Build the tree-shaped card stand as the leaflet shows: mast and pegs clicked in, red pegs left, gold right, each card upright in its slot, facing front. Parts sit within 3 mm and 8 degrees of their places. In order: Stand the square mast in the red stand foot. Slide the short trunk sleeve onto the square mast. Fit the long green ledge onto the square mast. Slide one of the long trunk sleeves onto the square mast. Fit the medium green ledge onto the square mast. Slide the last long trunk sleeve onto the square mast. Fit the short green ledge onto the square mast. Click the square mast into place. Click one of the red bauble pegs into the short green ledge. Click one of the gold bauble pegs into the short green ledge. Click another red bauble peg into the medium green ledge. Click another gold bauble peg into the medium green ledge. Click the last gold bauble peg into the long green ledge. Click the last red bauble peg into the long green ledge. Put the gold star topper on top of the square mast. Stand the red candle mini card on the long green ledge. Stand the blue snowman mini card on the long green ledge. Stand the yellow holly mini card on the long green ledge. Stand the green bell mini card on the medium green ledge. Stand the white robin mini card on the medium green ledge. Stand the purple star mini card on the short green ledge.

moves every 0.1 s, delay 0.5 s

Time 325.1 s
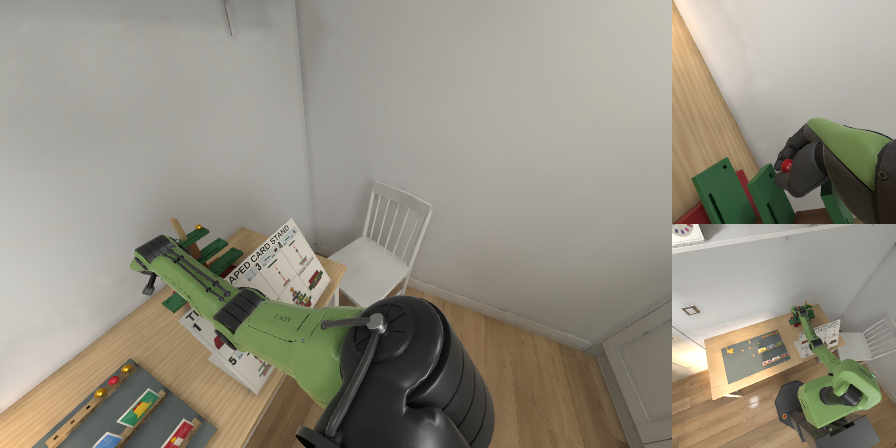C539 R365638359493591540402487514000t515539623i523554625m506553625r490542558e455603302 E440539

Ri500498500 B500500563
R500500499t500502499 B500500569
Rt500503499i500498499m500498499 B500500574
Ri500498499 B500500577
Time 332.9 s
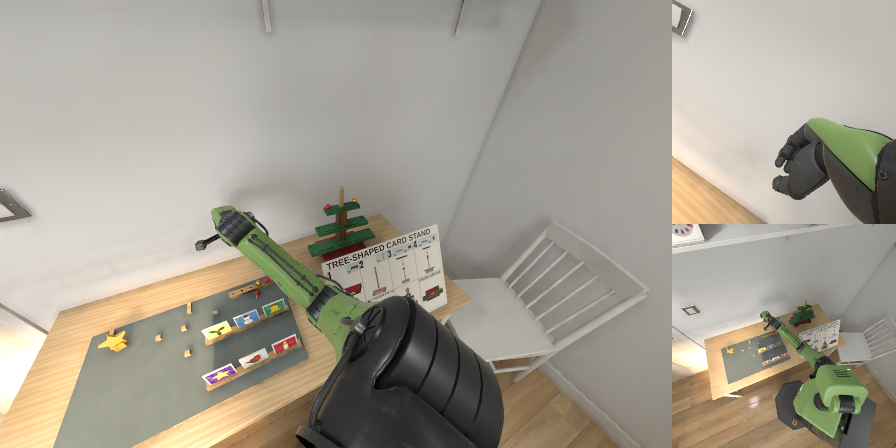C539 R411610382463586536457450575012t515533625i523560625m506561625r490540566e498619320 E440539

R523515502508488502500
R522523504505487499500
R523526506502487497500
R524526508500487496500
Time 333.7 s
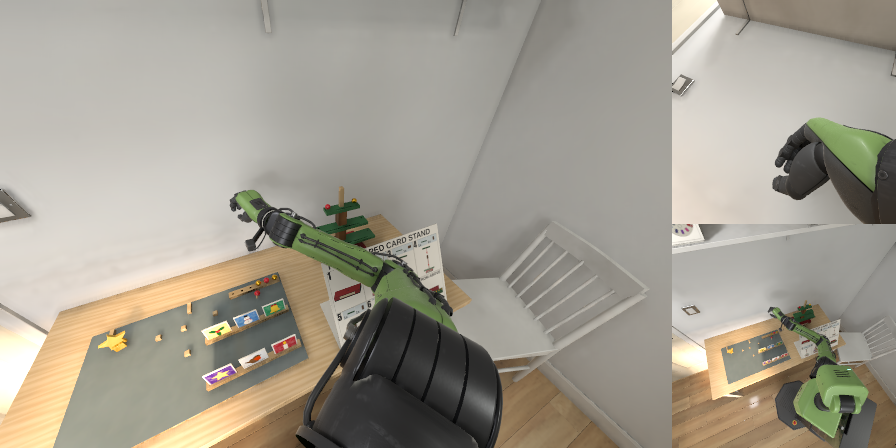C539 R429601384437564545457424548012t515533625i523560625m506561625r490540566e541604330 E440539

R530509514495488491500
R530503514494488490500
R529500513493488489500
R527494511493488489500
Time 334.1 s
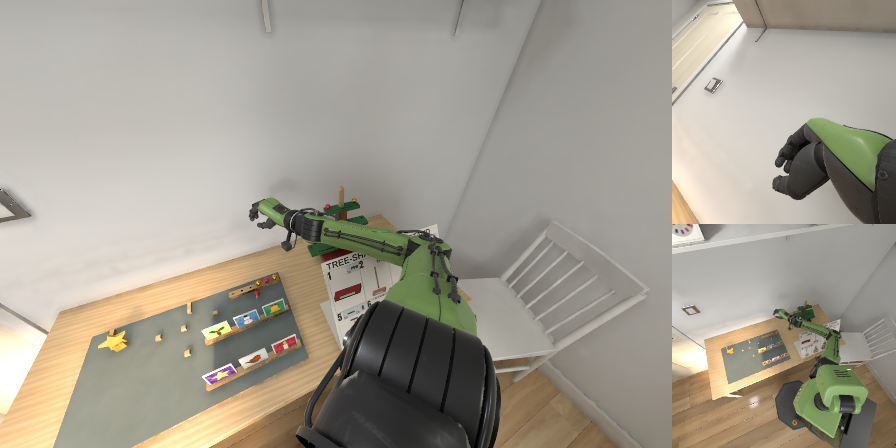C539 R440611389435570531442429539012t515533625i523560625m506561625r490540566e552586336 E440539

R525489509492489488500
R521485506492489488500
R518481503492490487500
R513480499491490487500
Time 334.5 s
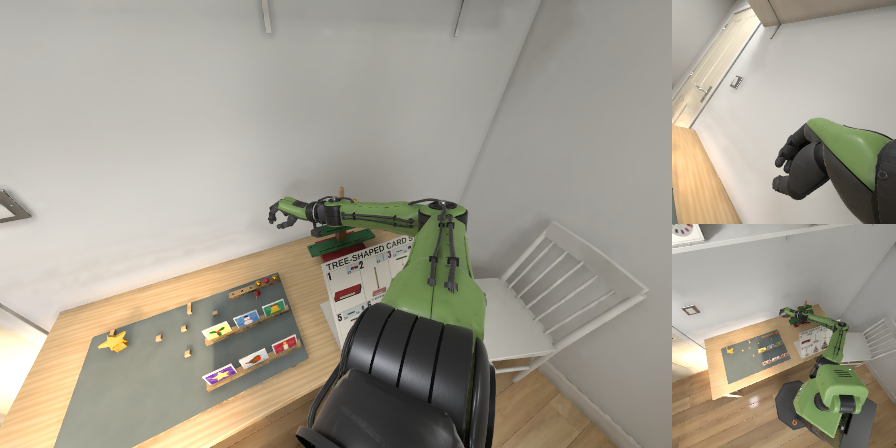C539 R453615394441580514427440532012t515533625i523560625m506561625r490540566e554566340 E440539

R509479496490490487500
R505480493490491486500
R501480490491492486500
R498483484490492487500
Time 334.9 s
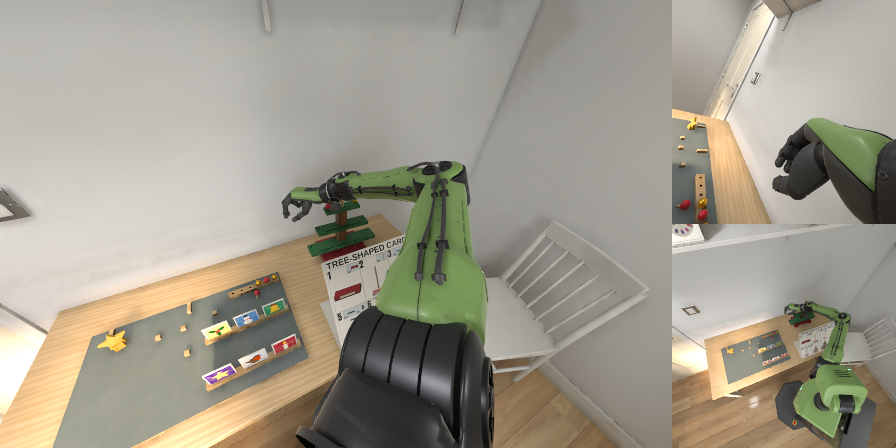C539 R464610397455589495413457525012t515533625i523560625m506561625r490540566e547549344 E440539

R496486482490493488500
R497492488494495492500
hold
hold
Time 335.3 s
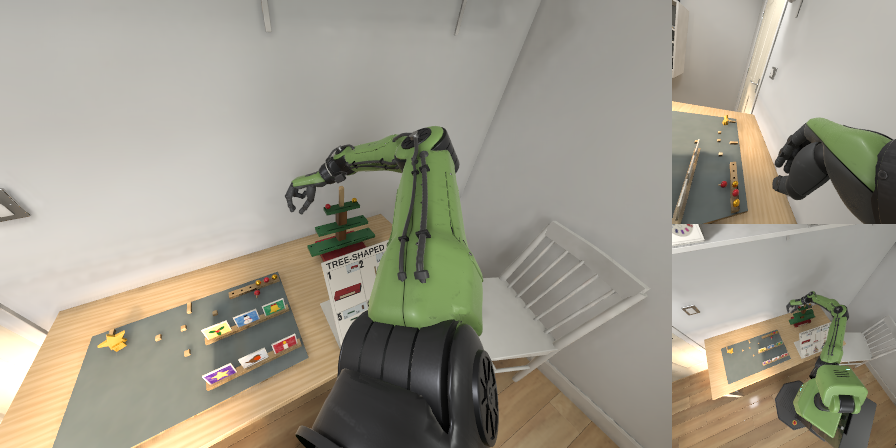C539 R468601394475594477404479517012t515533625i523560625m506561625r490540566e535536345 E440539

hold
hold
B500500502
B500500511
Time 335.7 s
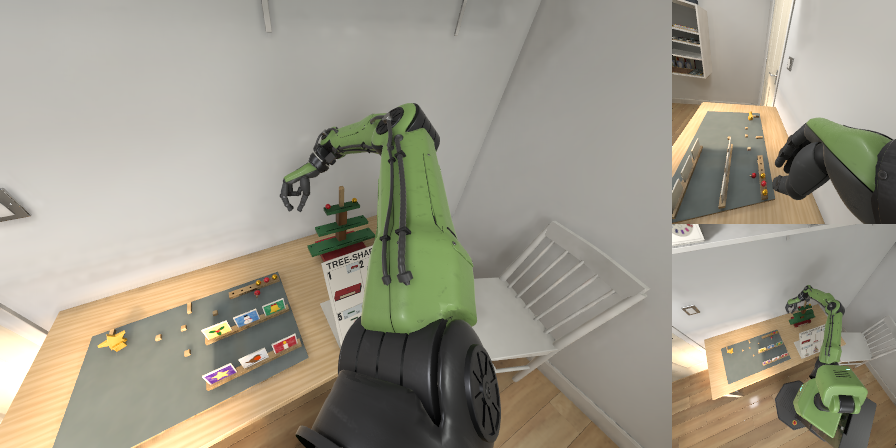C539 R468597389491593465401494509012t515533625i523560625m506561625r490540566e528532346 E440539

B500500527
R498500499 B500500545
B500500557
B500500561
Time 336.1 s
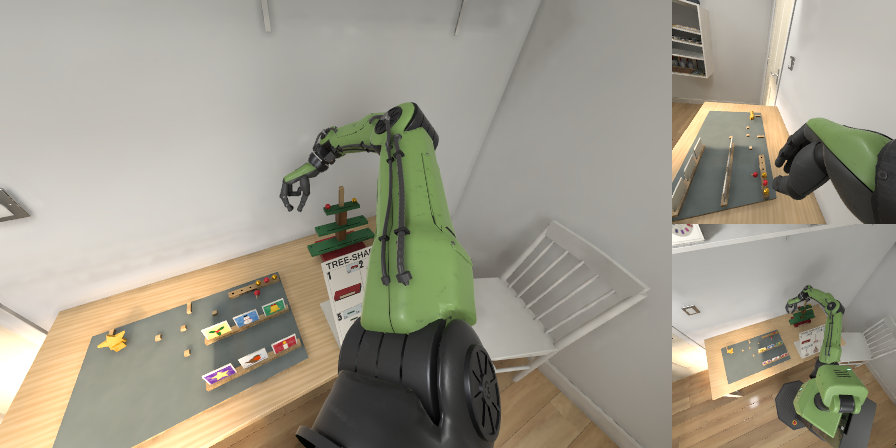C539 R468597389491593465401494509012t515533625i523560625m506561625r490540566e528532346 E440539

R498499499 B500500558
R500499499 B500500547
B500500531
R502500500 B500500512
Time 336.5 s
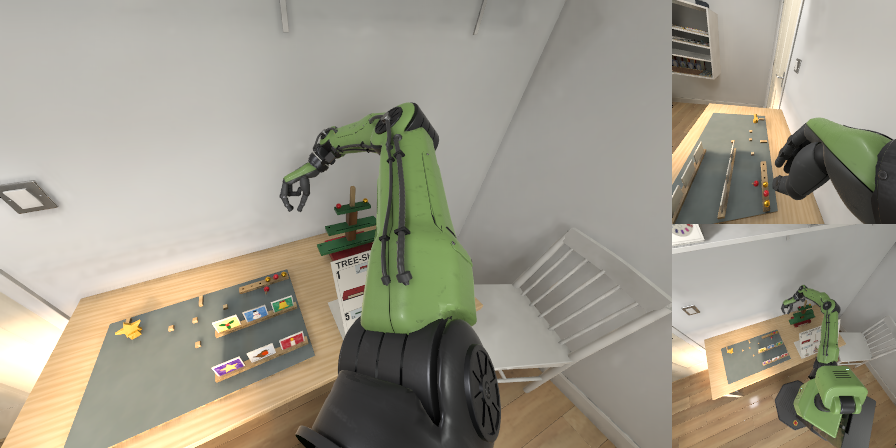C539 R467597388491593465401494509012t515533625i523560625m506561625r490540566e525532346 E440539

R503500501
hold
hold
hold
